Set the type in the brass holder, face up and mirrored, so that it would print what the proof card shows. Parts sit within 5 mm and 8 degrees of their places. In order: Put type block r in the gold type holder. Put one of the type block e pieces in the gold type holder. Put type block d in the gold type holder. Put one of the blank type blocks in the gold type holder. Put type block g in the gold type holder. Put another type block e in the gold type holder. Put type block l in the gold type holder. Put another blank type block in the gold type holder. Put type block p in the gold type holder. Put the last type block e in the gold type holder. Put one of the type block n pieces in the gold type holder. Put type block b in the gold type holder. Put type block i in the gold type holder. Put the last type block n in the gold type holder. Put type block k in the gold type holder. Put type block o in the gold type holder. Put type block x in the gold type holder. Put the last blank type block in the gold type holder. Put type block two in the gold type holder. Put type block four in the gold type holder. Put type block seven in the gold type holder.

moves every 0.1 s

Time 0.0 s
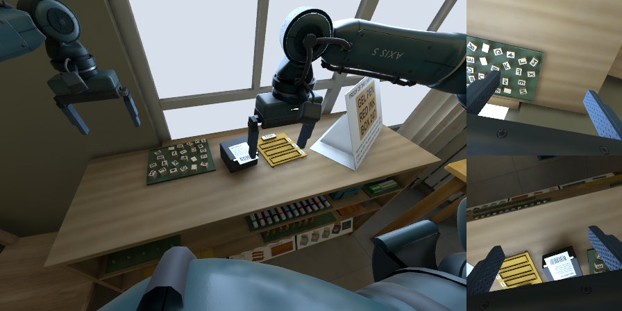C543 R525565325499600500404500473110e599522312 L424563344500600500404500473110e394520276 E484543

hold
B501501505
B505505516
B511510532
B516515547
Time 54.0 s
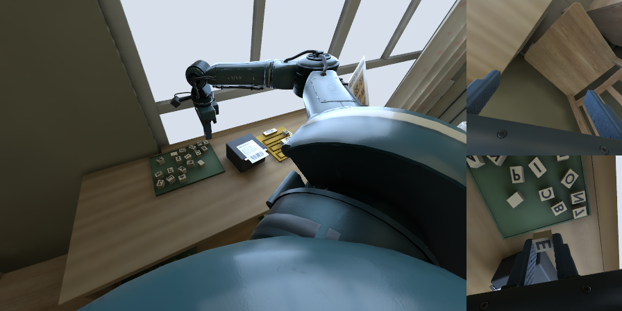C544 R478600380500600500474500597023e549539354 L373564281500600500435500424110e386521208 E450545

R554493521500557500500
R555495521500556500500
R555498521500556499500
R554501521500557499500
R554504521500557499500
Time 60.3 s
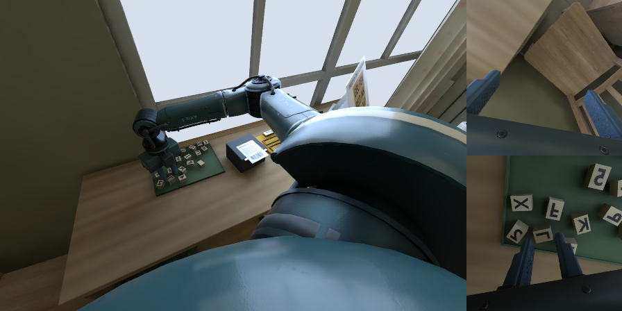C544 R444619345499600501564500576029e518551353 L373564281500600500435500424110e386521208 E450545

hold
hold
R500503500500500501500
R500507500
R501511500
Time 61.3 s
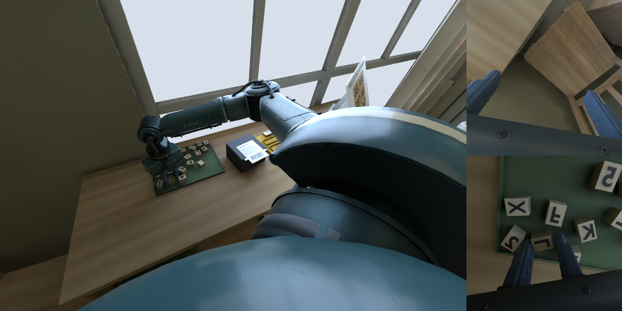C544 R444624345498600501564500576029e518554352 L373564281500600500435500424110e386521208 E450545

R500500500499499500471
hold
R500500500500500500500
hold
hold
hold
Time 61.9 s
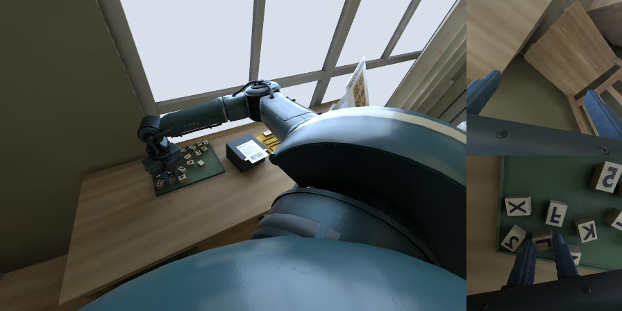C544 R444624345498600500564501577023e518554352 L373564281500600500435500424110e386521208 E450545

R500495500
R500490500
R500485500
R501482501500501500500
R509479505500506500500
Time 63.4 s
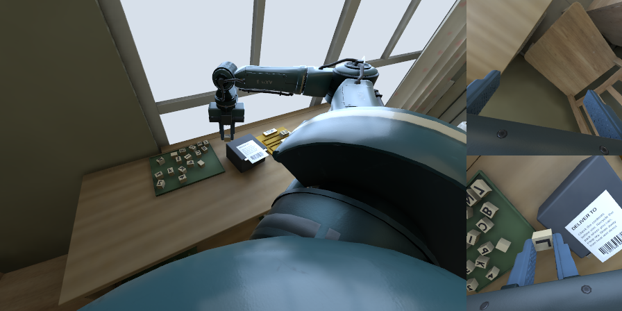C544 R497600375499600500600501494023e565542348 L373564281500600500435500424110e386521208 E450545

R559496534500528499500
R559499535500528500500
R559503535500528500500
R558508534500528499500
R557513533501528499500
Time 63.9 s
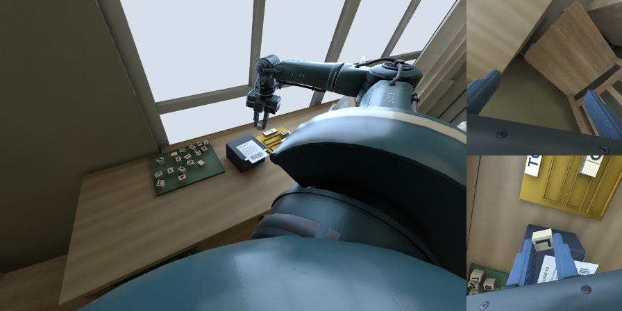C544 R528602394499600499583501444023e579539340 L373564281500600500435500424110e386521208 E450545

R553518530501527500500
R547522527501525500500
R536525521500521500500
R527525516500516500500
R517520510501511499500
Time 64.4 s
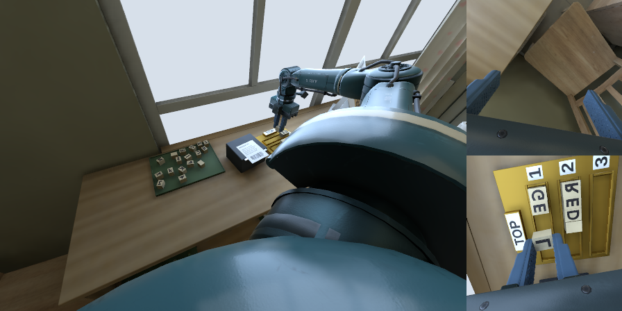C544 R549614406498600500555501417023e580540339 L373564281500600500435500424110e386521208 E450545

R510513506501508499500
R505507503500504500500
hold
hold
hold
hold
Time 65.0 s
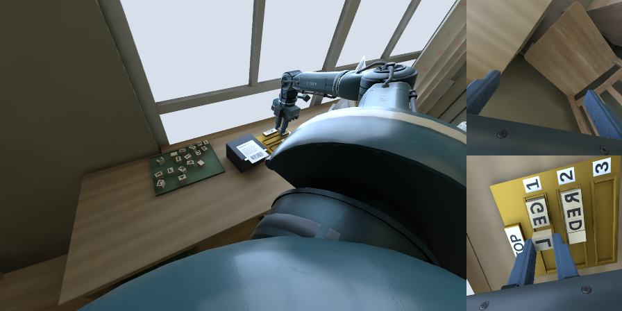C544 R551616407499600500551501414023e579541340 L373564281500600500435500424110e386521208 E450545

hold
R499500499
hold
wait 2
R500503500501500499500
R500506501
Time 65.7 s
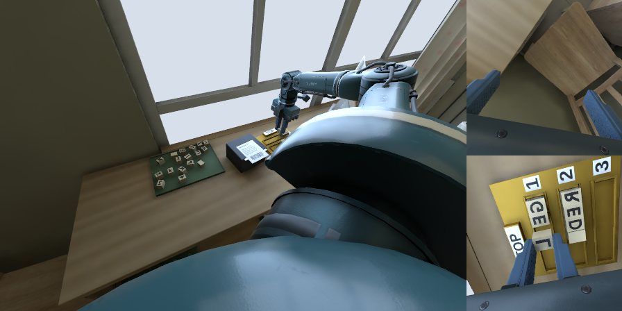C544 R550617407499600501551501414023e579541340 L373564281500600500435500424110e386521208 E450545

R500510501500500499500
R500512500
R501512500
R502510501
R501507501
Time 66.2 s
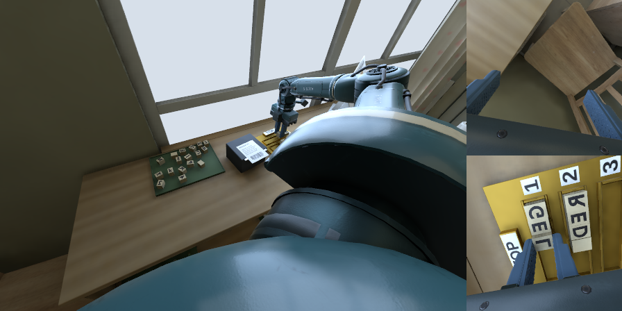C544 R551622407500600501551501414023e577542341 L373564281500600500435500424110e386521208 E450545

R500505500
R500503500
hold
hold
R500501500500500500510
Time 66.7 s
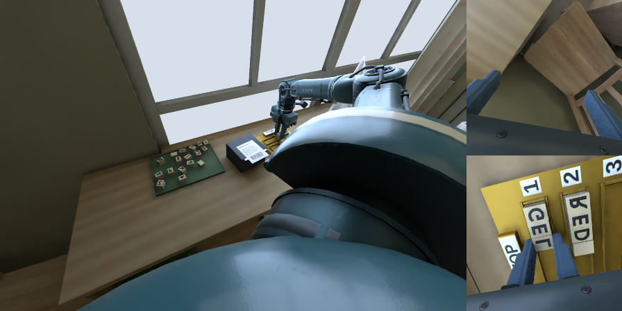C544 R551624407500600501551501414024e577542341 L373564281500600500435500424110e386521208 E450545

R500501500500500500507
hold
hold
R500498500
R500493500
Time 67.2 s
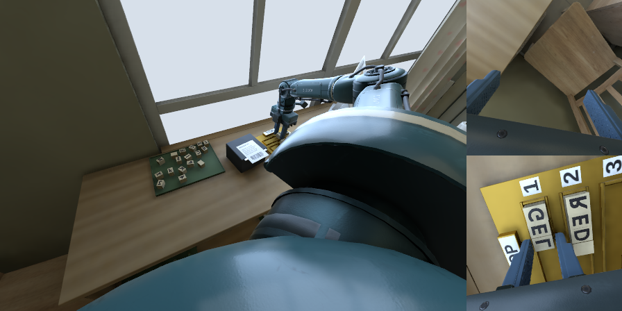C544 R551623407500600501551501414030e577542341 L373564281500600500435500424110e386521208 E450545

R499486500
R492479496500499500500
R483474491500498500500
R470471485500497500500
R458471479500497500500
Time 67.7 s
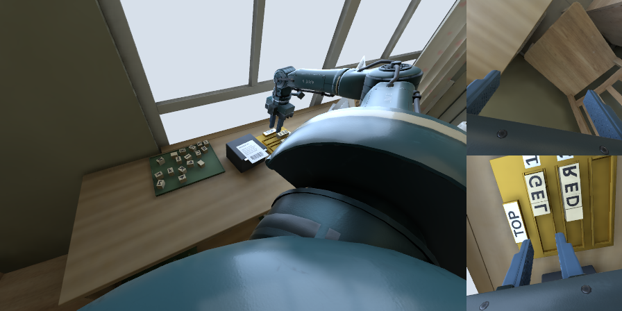C544 R541611402500600501554501416030e580540339 L373564281500600500435500424110e386521208 E450545

R448472474500496500500
R443475471500496500500
R440480469499495500500
R438486468499495500500
R437492468499496500500
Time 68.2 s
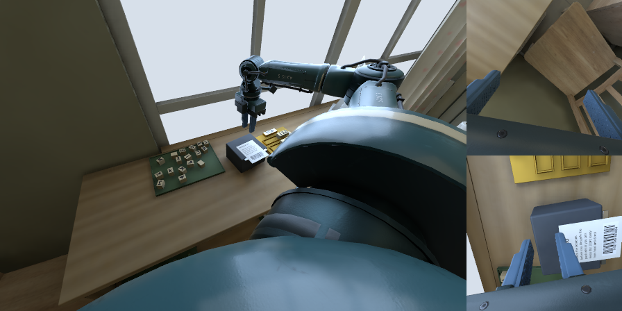C544 R510600386500600501561501420030e574541343 L373564281500600500435500424110e386521208 E450545

R437499467500496500500e468507518
R437508467500495500500e462507518
R439516469499495501500e457509517
R446524472499496501500
R453530476500496501500
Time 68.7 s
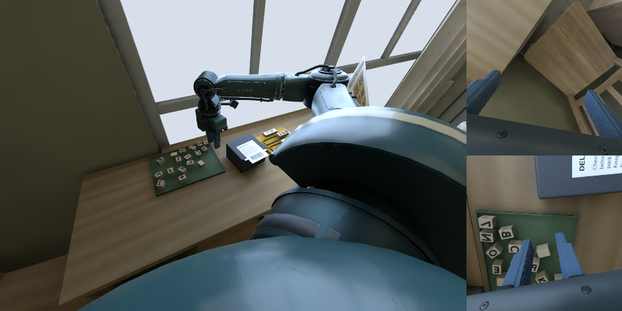C544 R479607370500600501567500425030e554546352 L373564281500600500435500424110e386521208 E450545

R463531480500497501500
R473528485500497500500
R482521491
R489514495
R495507497
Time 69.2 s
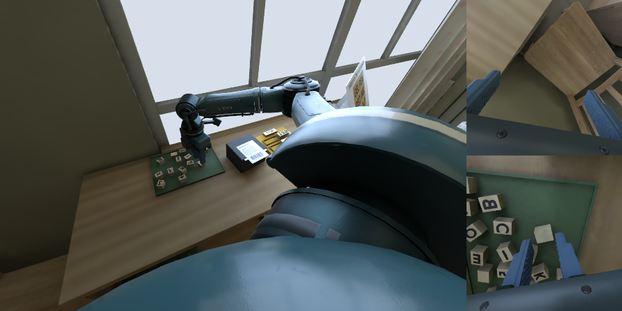C544 R467619364500600501569500428030e541552354 L373564281500600500435500424110e386521208 E450545

hold
R500500500
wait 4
R501500501
hold
hold
hold
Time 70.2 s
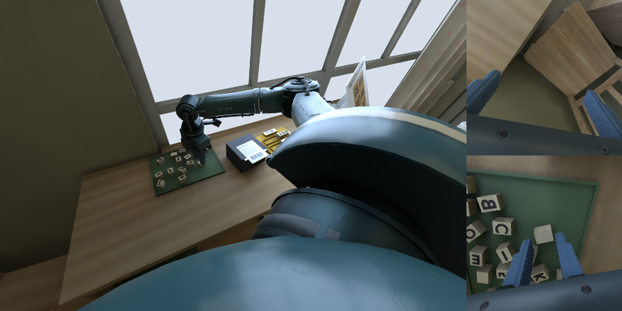C544 R467619364500600501569501428030e541553353 L373564281500600500435500424110e386521208 E450545

R500503500499499500500
R499507500
R499511499
R500513499
R501510500
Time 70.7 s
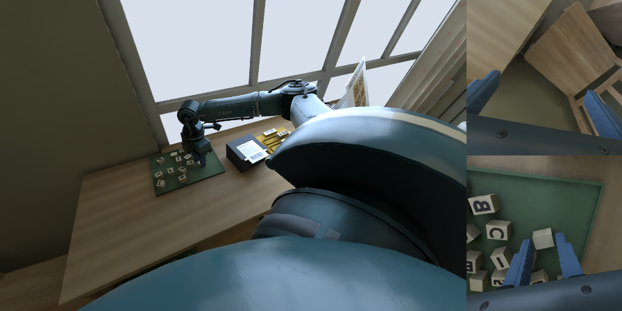C544 R467624364500600500570500428030e541554353 L373564281500600500435500424110e386521208 E450545

R500506500
hold
hold
R500500500500500500470
hold
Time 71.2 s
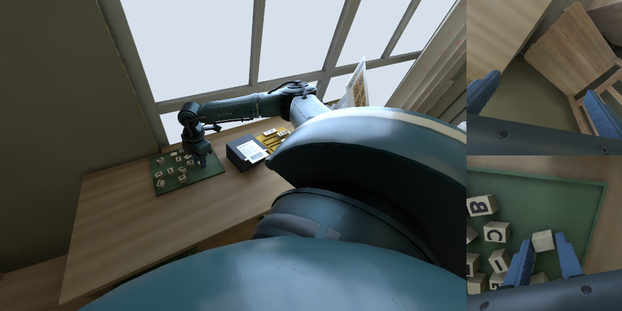C544 R467625364500600500570500428026e540555353 L373564281500600500435500424110e386521208 E450545

hold
hold
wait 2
R500495500
R500490500
R500484501
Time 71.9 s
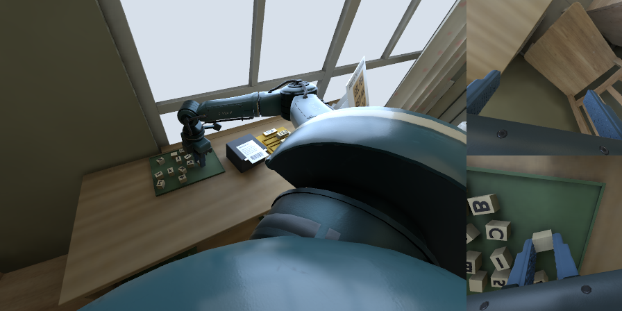C544 R467623364500600500570500428023e541554353 L373564281500600500435500424110e386521208 E450545

R501481501
R506476503
R513472507500502500500
R526469513500503500500
R538468519500504500500
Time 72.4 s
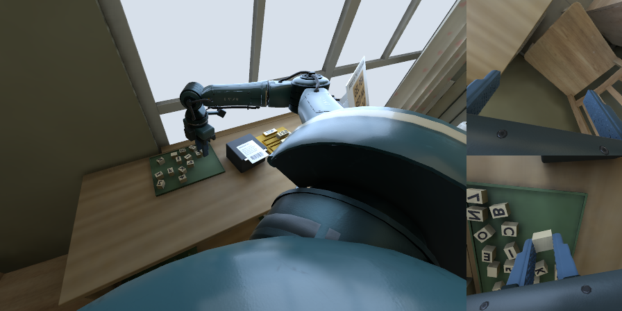C544 R473609367500600500568500427023e547549353 L373565281500600500435500424110e386521208 E450545

R547470524500504500500
R553474528500504500500
R558481529499504500500
R560488530499505500500
R561497531500505499500
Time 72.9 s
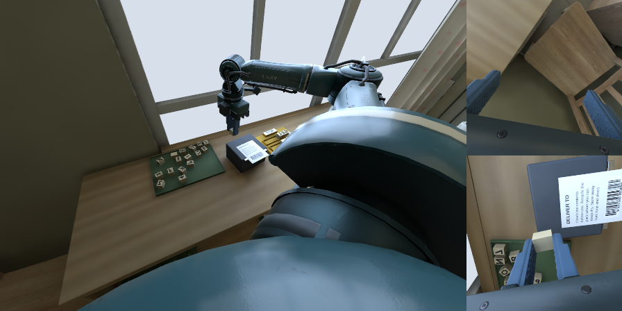C544 R502597381499600499562500422023e569542346 L373564281500600500435500424110e386521208 E450545

R560504531500505499500
R559513530500504500500
R558519529501504500500
R553524527501504500500
R546527524501504500500
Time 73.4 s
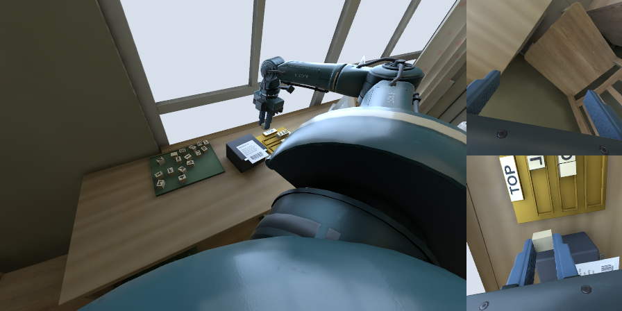C544 R533604397499600500556501417023e580539339 L373564281500600500435500424110e386521208 E450545

R537527519500504500500
R528524514500503499500
R519519509
R511513506501501500500
R505506503
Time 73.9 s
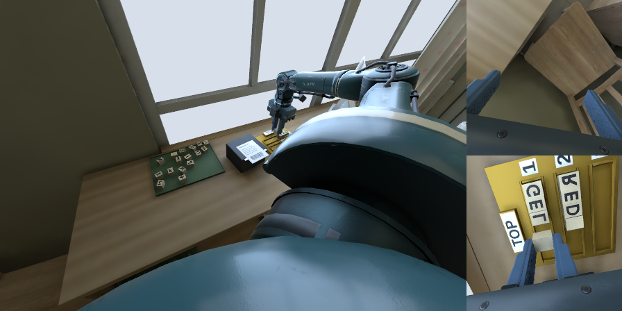C544 R546615404499600500552500415023e579540340 L373564281500600500435500424110e386521208 E450545

hold
R500500500
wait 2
R498502499500501499500
R496504498
R497504498
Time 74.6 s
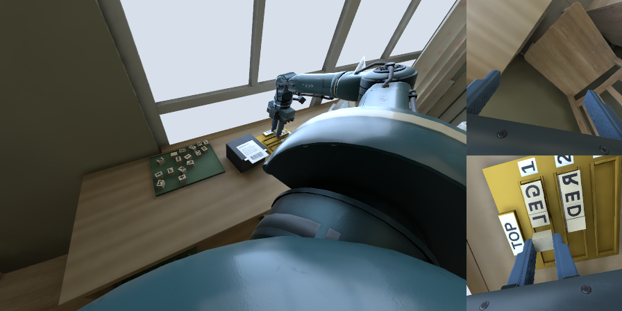C544 R546617404500600500551500414023e579541340 L373564281500600500435500424110e386521208 E450545

R499504499
R500508500
R500512500
R503509501
R505503503
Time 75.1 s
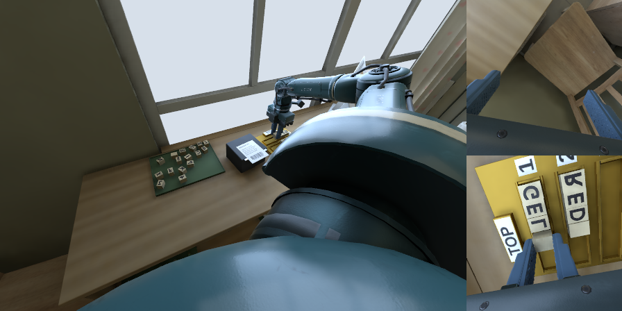C544 R546621404500600500551500414023e578542340 L373564281500600500435500424110e386521208 E450545

R504503503
R501506501
R501507500
R500505500
hold
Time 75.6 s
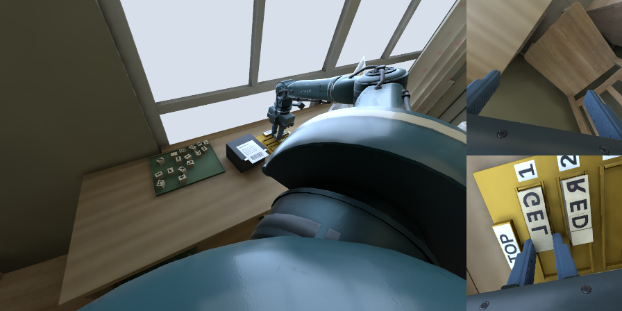C544 R547624405500600500551500414023e577542341 L373564281500600500435500424110e386521208 E450545

hold
hold
R500501500500500500510
R500501500500500500507
hold
hold
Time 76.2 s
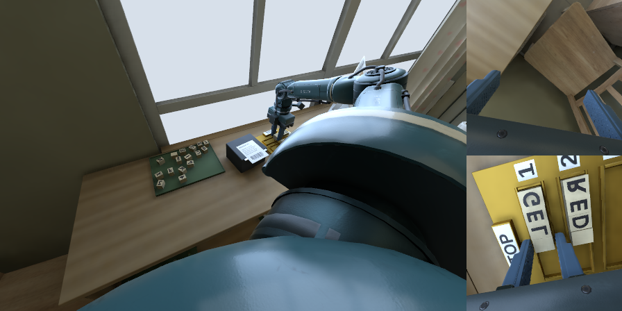C544 R547624405500600500551500414030e577542341 L373564281500600500435500424110e386521208 E450545

R500496500
R500490500
R496482499500498500500
R491477496500494500500
R481473492500489500500
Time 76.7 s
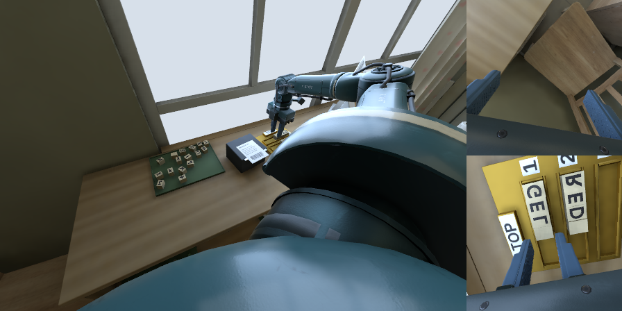C544 R545617404500600500554500416030e579541340 L373564281500600500435500424110e386521208 E450545

R469471487500485500500
R458472482500482500500
R450474478500480500500
R445479476499479500500
R443485476499479500500
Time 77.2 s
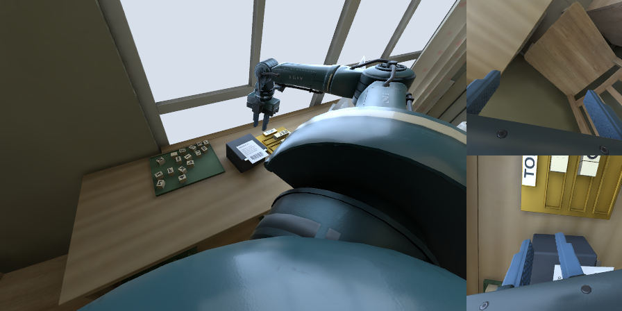C544 R523603394500600501579500438030e577541342 L373564281500600500435500424110e386521208 E450545

R442491475500479500500
R441496474500479501500
R441501475500479501500
R442507475499479500500e462510516
R443512475499479500500e460510514
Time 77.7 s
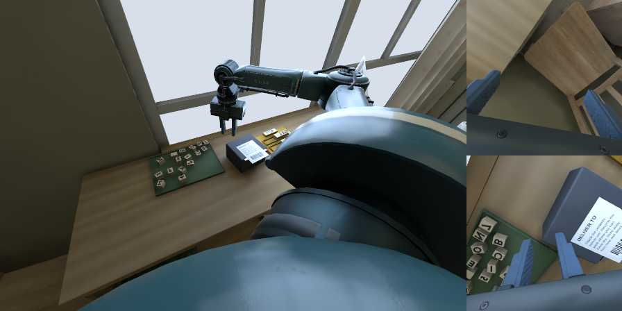C544 R495601382499600501595501470030e561546350 L373564281500600500435500424110e386521208 E450545

R443516475500479500500e457511512
R447520476500480500500
R451522479500481501500
R459523482500484501500
R467522485500486500500
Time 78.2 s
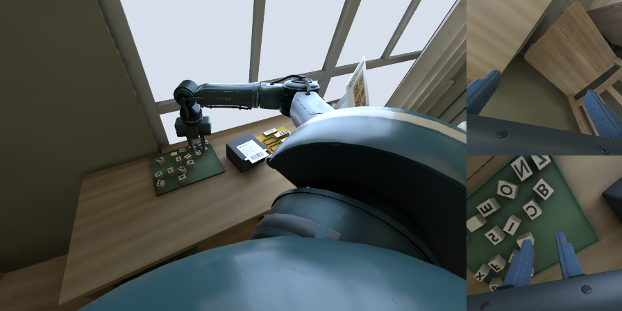C544 R465612368500600500600500509030e539553354 L373564281500600500435500424110e386521208 E450545

R476519490500489500500
R485515494500493501500
R493509497500496501500
hold
hold
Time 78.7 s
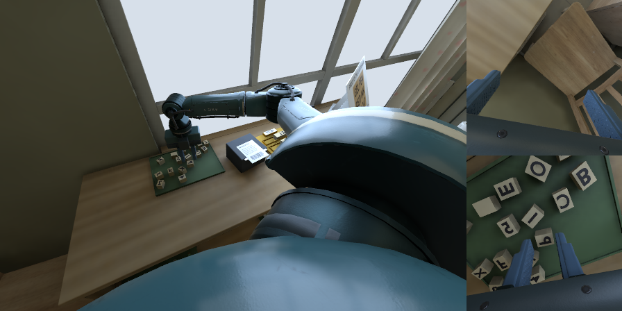C544 R457619365499600500598501521030e531556353 L373564281500600500435500424110e386521208 E450545

R500500500
hold
R500502500
R500505500
R500509500501500500500
R500512500
R500511500
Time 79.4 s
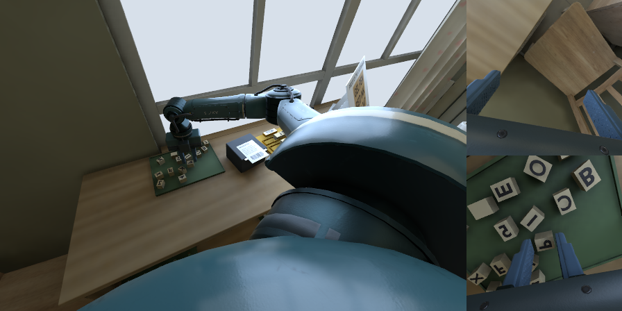C544 R457622365499600501598500521030e531558353 L373564281500600500435500424110e386521208 E450545

R500508500
R500504500
hold
hold
R500500500500500500470
hold
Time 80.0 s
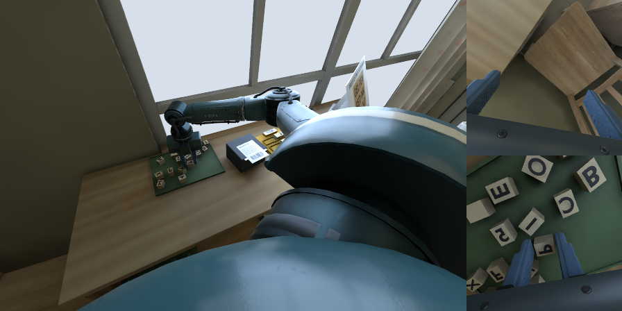C544 R457624365499600501598500521030e531558353 L373564281500600500435500424110e386521208 E450545

hold
hold
hold
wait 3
R500495500
R500490500
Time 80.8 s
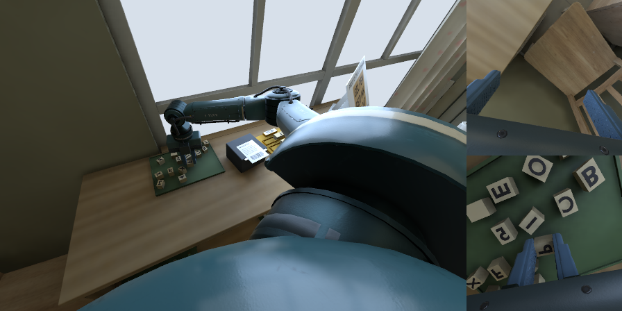C544 R457623365499600501598500521023e531558353 L373564281500600500435500424110e386521208 E450545

R500484500
R502481501500499500500
R508477504500492500500
R517474508499485500500
R531471513499477499500
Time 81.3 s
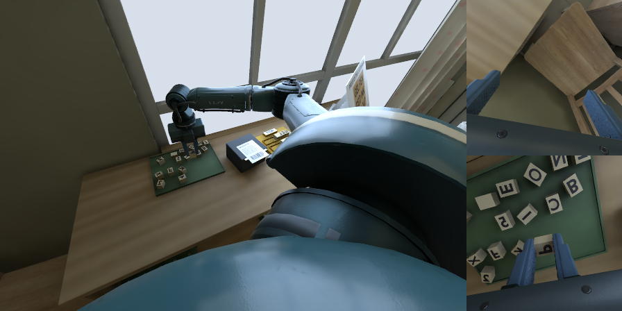C544 R462611368499600501593501536023e536554354 L373564281500600500435500424110e386521208 E450545

R543470518500471499500
R552472522500467500500
R558475525499465500500
R562480527499464499500
R564485527500463499500
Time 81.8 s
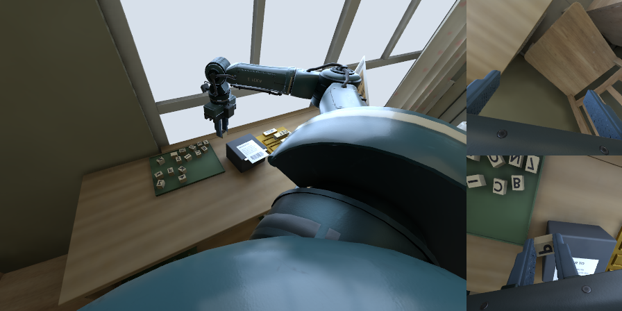C544 R492598380499600500555500584023e559545350 L373564281500600500435500424110e386521208 E450545

R564492527500463500500
R564499527500463500500
R564508528500463500500
R562516527500463500500
R556524524500465500500
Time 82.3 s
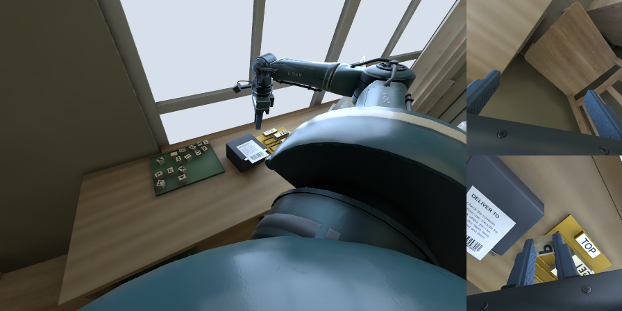C544 R526601395498600500491500600023e577540341 L373564281500600500435500424110e386521208 E450545

R549529520500468500500
R538530516501473500500
R528527512501478500500
R519521508501484499500
R511514505500489500500
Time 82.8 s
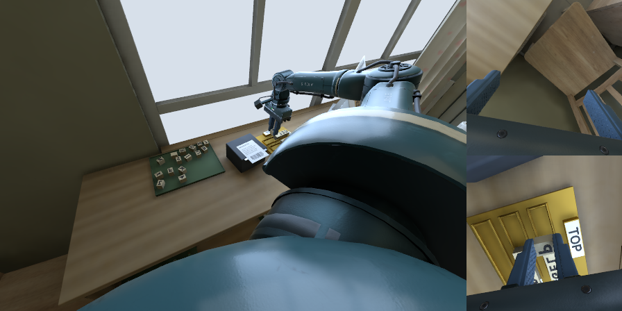C544 R542615402499600501452499588023e580540339 L373564281500600500435500424110e386521208 E450545

R505507502
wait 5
R499500500
hold
hold
hold
R500503500
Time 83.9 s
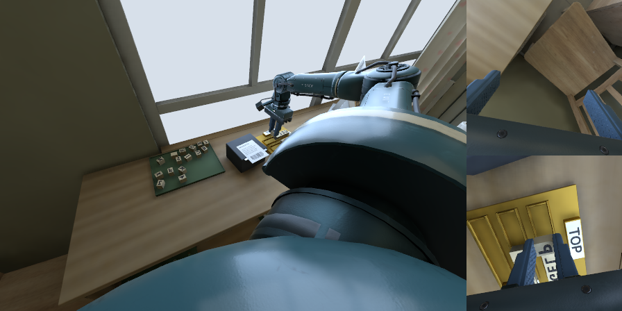C544 R543616402498600501450499586023e580540339 L373564281500600500435500424110e386521208 E450545

R500507500500499500500
R500510500
R501511500
R501511501
R501510501
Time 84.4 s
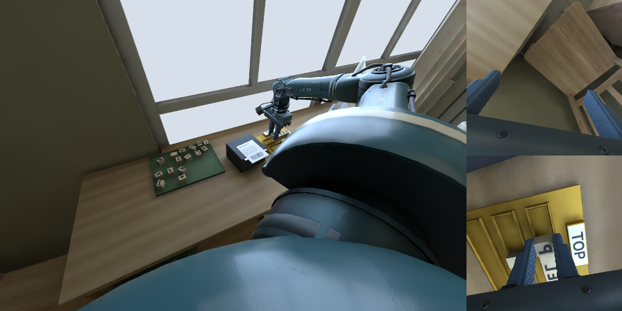C544 R543621402498600501449499586023e579541340 L373564281500600500435500424110e386521208 E450545

R501508500
R501506500
hold
hold
hold
R500501500500500500510
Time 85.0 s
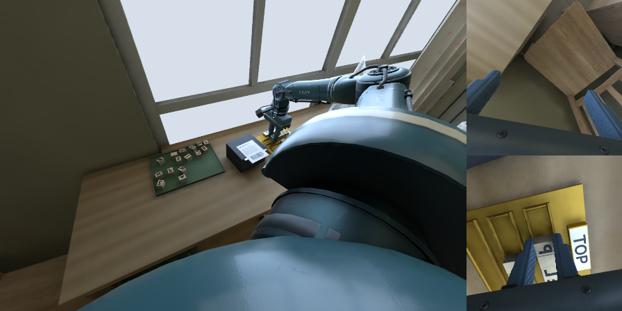C544 R543624403498600501449498586023e578542341 L373564281500600500435500424110e386521208 E450545

R500501500500500500506
hold
hold
R500496500
R500490500
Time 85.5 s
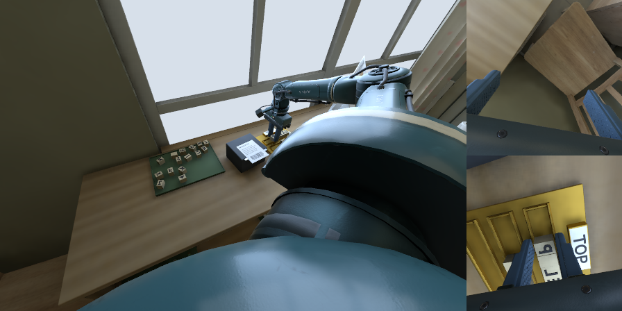C544 R543623402498600501449498586029e578542340 L373564281500600500435500424110e386521208 E450545

R497482500500507500500
R490476499500518500500
R479472496500530500495
R467469493500540499500
R458470491500546499500
